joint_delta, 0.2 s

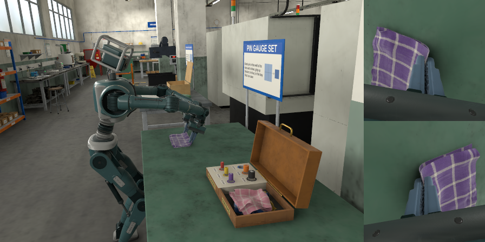R joints 86 13 -111 58 -64 88 -51, 488 -101 27, -41 1 -91, -91 -2 41, 3. L joints 84 16 -105 58 -71 92 -50, 489 117 28, -42 1 -91, 91 0 -42, 3. Torso joints 369. Base. Camera 185 -1831 634, 14 96 -26, 99 -15 -5

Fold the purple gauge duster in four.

R501503500504500499502519 L500500500501500500500519 B500500500
